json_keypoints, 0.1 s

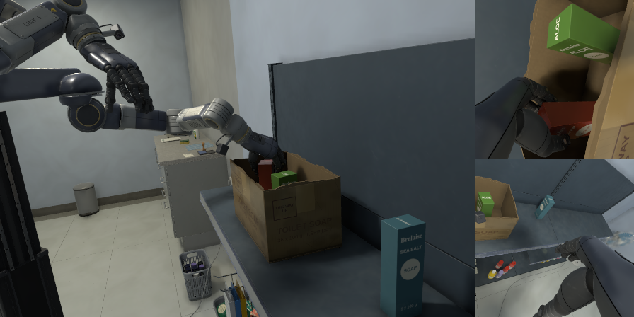R 424 66 398, 0 0 -100, 100 0 0, 96, tips 15 -12 123, 21 106 124, 4 106 125, -13 107 122, -28 104 102. L 568 433 153, -14 47 -87, -97 -23 3, 38, tips 15 -16 125, 21 -70 126, 4 -69 126, -12 -68 122, -27 -67 110. Camera 984 -444 444, -49 84 -24, 87 49 -9
{"right": {"points": [423.9, 66.6, 518.4, 365.7, 66.3, 398.5, 481.7, 66.4, 398.3], "thumb": [14.9, -12.0, 123.1], "index": [21.1, 105.6, 124.2], "middle": [3.9, 106.3, 125.3], "ring": [-12.6, 106.7, 121.6], "little": [-28.2, 104.3, 102.2]}, "left": {"points": [584.5, 376.8, 258.1, 539.7, 426.3, 154.2, 596.3, 439.6, 152.4], "thumb": [15.3, -16.2, 125.0], "index": [21.2, -69.7, 126.0], "middle": [4.3, -69.0, 125.7], "ring": [-12.0, -67.9, 122.1], "little": [-27.3, -66.6, 109.6]}}

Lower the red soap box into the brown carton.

{"right": {"points": [424.0, 66.5, 518.4, 365.8, 66.2, 398.5, 481.8, 66.3, 398.3]}, "left": {"points": [584.6, 376.2, 265.6, 536.8, 425.2, 161.9, 599.3, 439.9, 159.9], "thumb": [14.3, -12.7, 124.9], "index": [21.2, -73.2, 126.0], "middle": [4.3, -73.5, 125.7], "ring": [-12.1, -72.5, 122.1], "little": [-27.3, -71.2, 109.6]}}
